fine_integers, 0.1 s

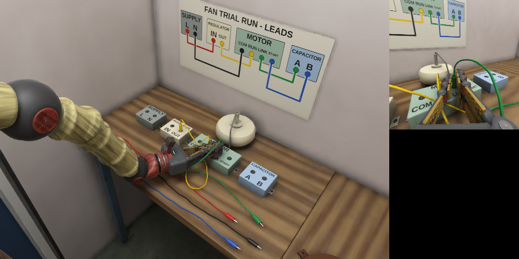R 810 22 892, 94 -32 -6, -32 -95 1, 10. Base. Camera 264 -442 1597, 52 54 -66, 73 -69 1
81032,2230,89226,20990,-3387,19827,1025,0,0,0

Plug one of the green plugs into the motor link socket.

80744,2212,87291,21305,-3363,19486,41,-1,5,1
